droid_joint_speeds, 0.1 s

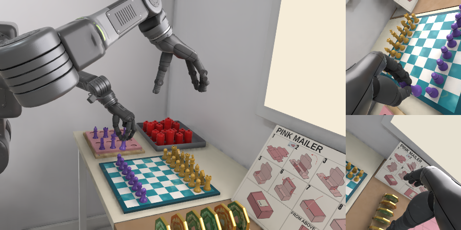R joints 110 76 -84 116 -100 80 -139, 434 -343 412, 5 0 -100, 100 0 5, 96, tips 15 -12 123, 21 106 124, 4 106 125, -13 107 122, -28 104 102. L joints 58 44 -80 116 39 -56 40, 422 77 120, 4 -3 -100, -79 61 -5, 3, tips 16 -36 123, 24 -51 124, 6 -58 126, -9 -40 58, -21 -40 52. Torso joints 374. Base. Camera 88 -1032 565, 42 86 -28, 91 -42 7

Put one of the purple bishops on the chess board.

[0.00, 0.00, 0.00, 0.00, 0.00, 0.00, 0.00, 0.00, 0.000, 0.000, 0.000, 0.000, 0.000, 0.000, 0.000, 0.000, 0.000, 0.000, 0.000, 0.000, 0.000, 0.000, 0.000, -0.14, -0.45, -0.09, 0.19, -0.41, -0.36, 0.25, 1.00, 0.000, 0.000, 0.000, 0.000, 0.000, 0.000, 0.000, 0.000, 0.000, 0.000, 0.000, 0.000, 0.000, 0.000, 0.000, 0.000, 0.000, 0.000, 0.00]
